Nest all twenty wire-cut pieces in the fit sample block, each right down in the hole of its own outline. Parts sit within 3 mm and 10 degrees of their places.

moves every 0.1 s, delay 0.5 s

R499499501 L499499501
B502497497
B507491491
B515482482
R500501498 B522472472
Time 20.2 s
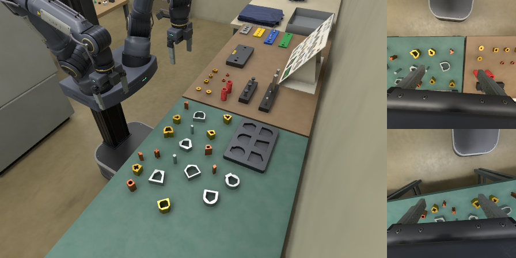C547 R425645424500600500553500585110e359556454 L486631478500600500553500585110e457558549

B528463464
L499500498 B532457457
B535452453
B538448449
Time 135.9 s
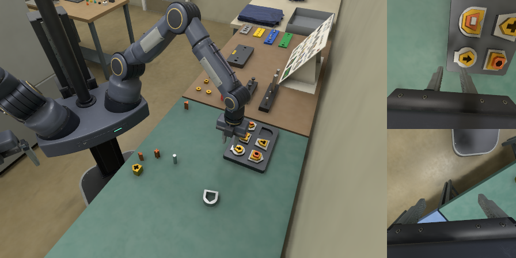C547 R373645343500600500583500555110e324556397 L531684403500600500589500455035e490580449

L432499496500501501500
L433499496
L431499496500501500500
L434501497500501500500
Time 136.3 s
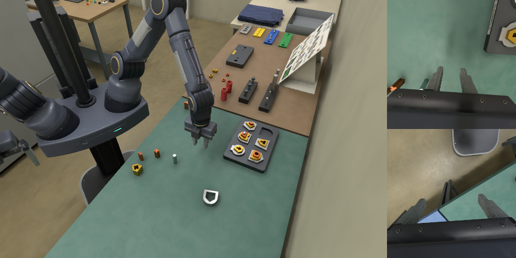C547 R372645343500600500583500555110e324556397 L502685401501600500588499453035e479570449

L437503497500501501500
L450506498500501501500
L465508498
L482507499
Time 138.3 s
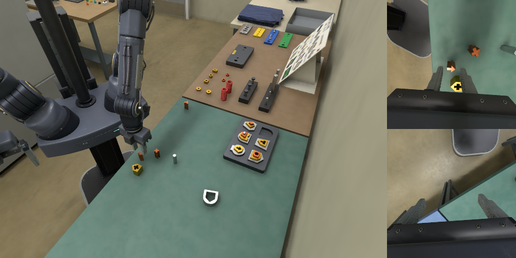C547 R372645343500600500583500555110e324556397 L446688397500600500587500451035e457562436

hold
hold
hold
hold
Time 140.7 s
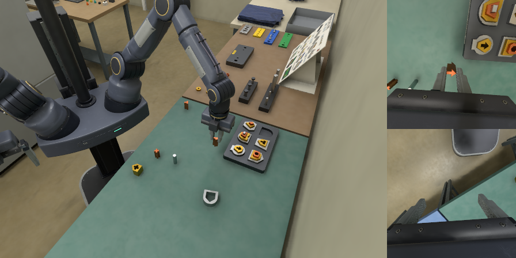C547 R372645343500600500583500555110e324556397 L524676402500600500589500454020e482571452

L501505500
hold
hold
hold
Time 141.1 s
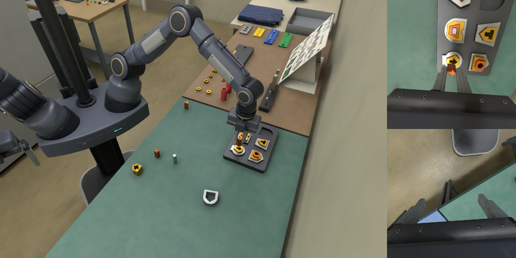C547 R373645343500600500583500555110e324556397 L545679404499600500589501455020e492582448

hold
hold
L498499500
L497499500
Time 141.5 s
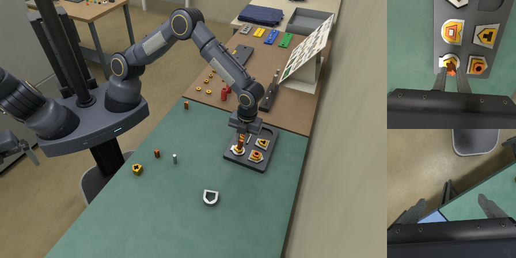C547 R373645343500600500583500555110e324556397 L546682403500600500590500455020e494584447

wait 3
L500500501
L500502502500501500500
L499503501
L498504499
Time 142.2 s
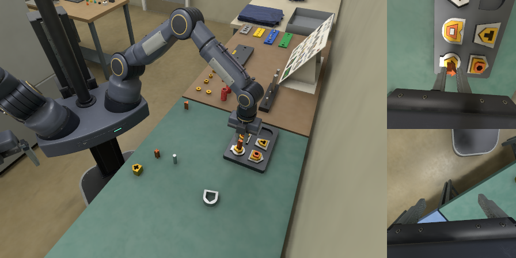C547 R373645343500600500583500555110e324556397 L545682403500600500590500455020e493583447

L498504499
L499503500
L499501501
hold
hold
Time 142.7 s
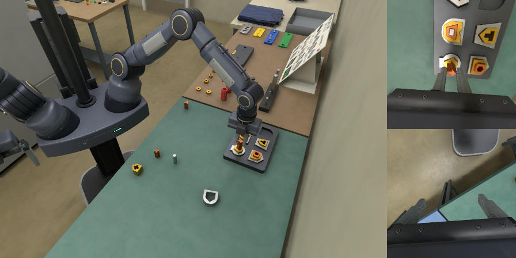C547 R373645343500600500583500555110e324556397 L545683403500600500589500455020e494584447

L500505501e500502495
L499511501
L499513500
L499512501
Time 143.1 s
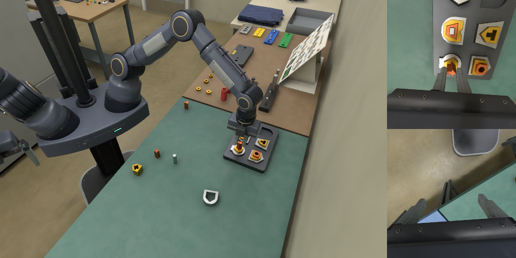C547 R373645343500600500583500555110e324556397 L545684403500600500589500455020e494585447

L499509501
L499506501500500500510
L499502500500500500508
hold
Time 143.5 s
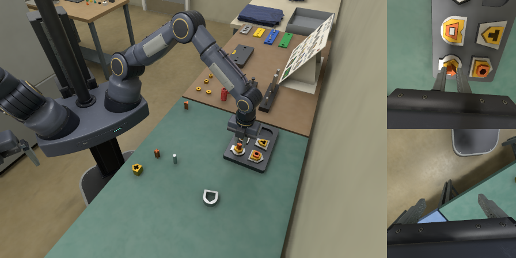C547 R373645343500600500583500555110e324556397 L545688403500600500589500455020e494585445

hold
hold
hold
L499498501
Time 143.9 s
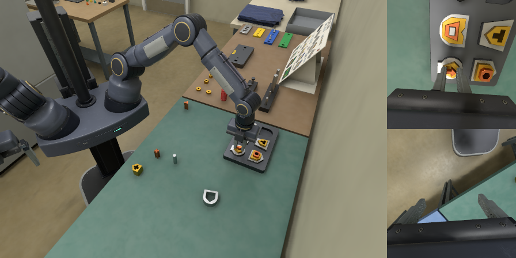C547 R372645343500600500583500555110e324556397 L545691403500600500589500455020e496587445

L499493501
L499487501
L496485500
L490488499500501500500
L472493496500503500500
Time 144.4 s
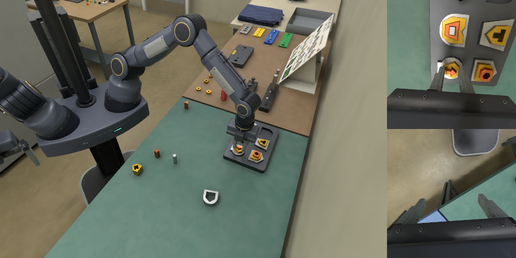C547 R373645343500600500583500555110e324556397 L545691403500600500589500455028e496588444

L452497493500505500500
L438498491500506500500
L433499490500507500500
L430499489500507500500
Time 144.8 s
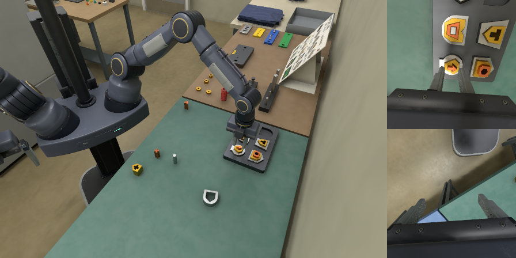C547 R373645343500600500583500555110e324556397 L544687403500600500589500455028e494585446

L431499490500507500500
L431499490500507501500
L434499490500507501500
L449500493500505500500
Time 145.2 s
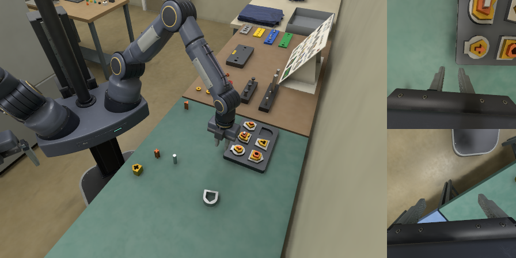C547 R372645343500600500583500555110e324556397 L523686400500600500585500448028e487577446

L464500496500504500500
L482500498
L493499499
hold
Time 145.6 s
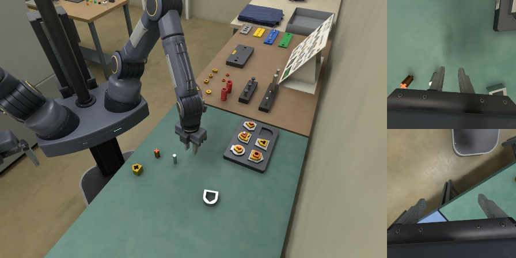C547 R372645343500600500583500555110e324556397 L493686395500600500579500439028e477569445

hold
hold
hold
L500500501
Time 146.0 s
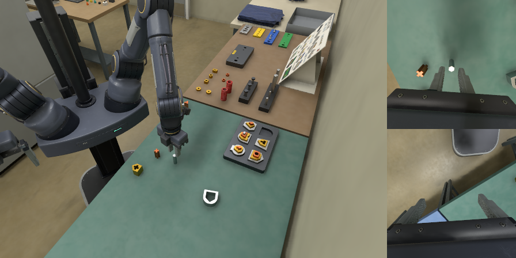C547 R372645343500600500583500555110e324556397 L480686393501600500576499435028e471566442

L501500501
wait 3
L499505501
L499511501
L499513501
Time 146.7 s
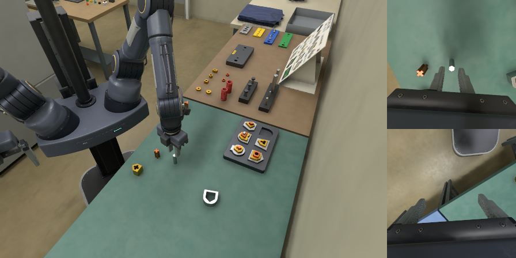C547 R372645343500600500583500555110e324556397 L480686393500600500576500435028e471566442

L500510501500499500472
L500505501
hold
hold
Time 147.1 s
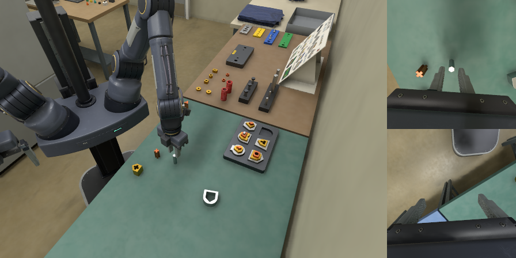C547 R372645343500600500583500555110e324556397 L480687393500600500576500435028e471567441

hold
hold
L500496501
L501484501
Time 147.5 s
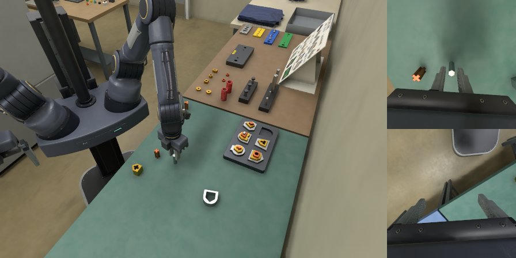C547 R372645343500600500583500555110e324556397 L480691393500600500577500436017e472569438

L505470501500501500500
L520461501500503500500
L537461501500504500500
L552474502500505501500
L560490503500506500500
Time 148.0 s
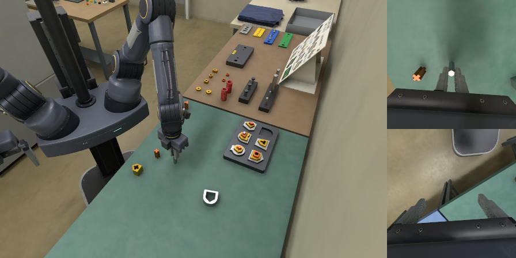C547 R372645343500600500583500555110e324556397 L480690393500600500577500436013e472569439

L566498503500507500500
L566500503500507499500
L564500503500507499500
L565499503500507499500
